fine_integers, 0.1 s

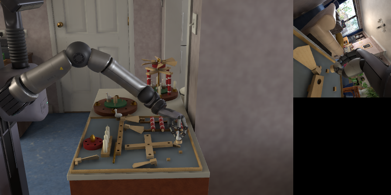R 663 -160 71, 19 -35 -92, 87 -38 32, 12, tips 13 26 104, 19 51 105, 5 50 105, -8 36 47. Base. Camera 516 -1157 598, 2 94 -35, 100 -3 -1
66339,-16049,7055,23172,14456,-388,1213,1323,2551,10408,1927,5061,10468,508,4986,10505,-829,3581,4706,0,0,0

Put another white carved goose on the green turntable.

62158,-10056,7764,20673,17966,418,32,1426,4232,9814,1813,4279,10180,460,4025,10041,-825,3505,4772,0,-4,-1
